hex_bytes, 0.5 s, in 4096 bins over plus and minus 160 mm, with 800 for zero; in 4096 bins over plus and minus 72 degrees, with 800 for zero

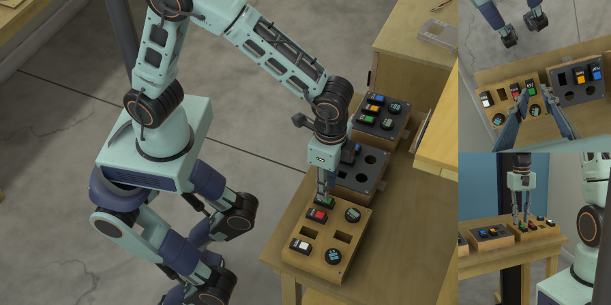R 122 1073 773, 0 100 1, 48 0 88, 31. Camera 1165, -7 77 64, 100 9 0

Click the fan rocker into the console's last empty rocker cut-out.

800795821800800800C6D
